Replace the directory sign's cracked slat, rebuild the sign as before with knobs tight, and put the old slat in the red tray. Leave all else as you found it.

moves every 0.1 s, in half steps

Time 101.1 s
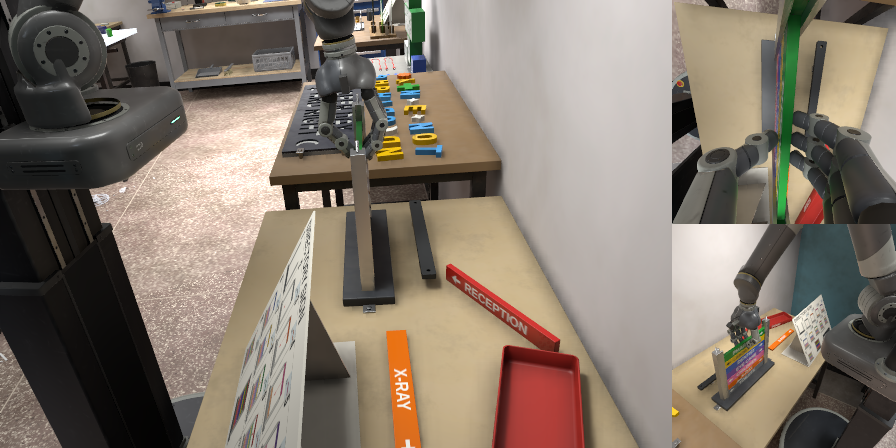C528 R502587496511599500599489497014t500481676i530517678m500518678r470517678e438440475

Rt500501500i500499500m500499500r500499500
Rt500512495i500493497m500494497r500494497
Rt500523489i500487495m500488495r500488495
R500496500t500528485i500484493m500485494r500485494
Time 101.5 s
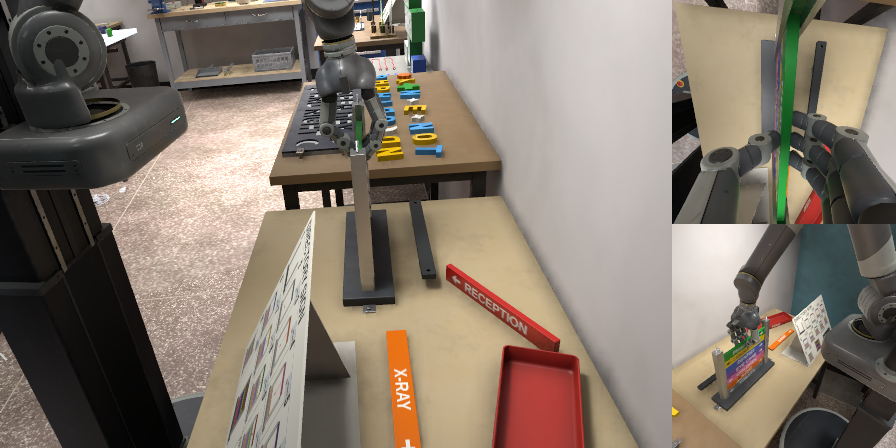C528 R502587496511599500599489497007t500485675i530515678m500515677r470515677e438440475

R500474500r500485494
R500446500t500527485i500484493m500485494r500485494
R500422498
R500412498t500526486
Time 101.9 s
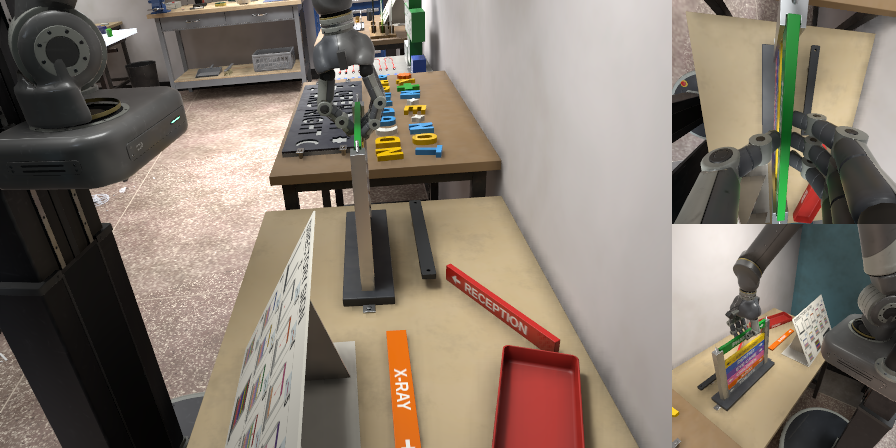C528 R502574495511599500599489497006t500485674i530514677m500514677r470514677e432435472

R500422500
R500440500
R502468500
R502490500
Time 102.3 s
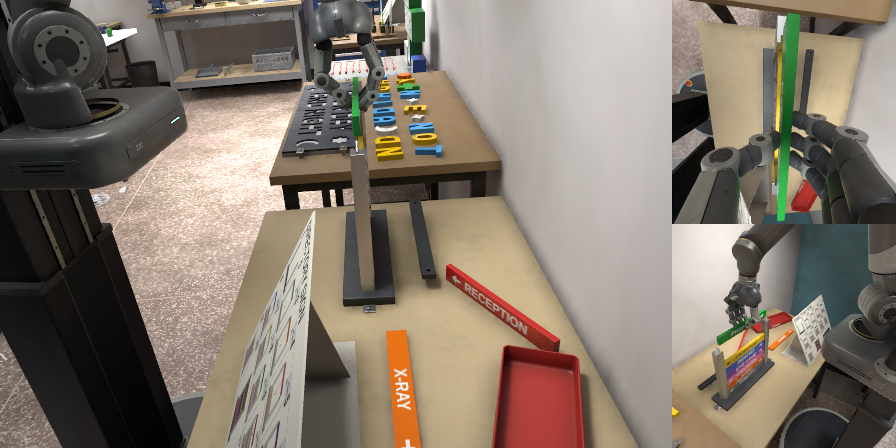C528 R502563495511599500599489497006t500485675i530514677m500514677r470514677e424431467

hold
hold
R535500514
R574504529
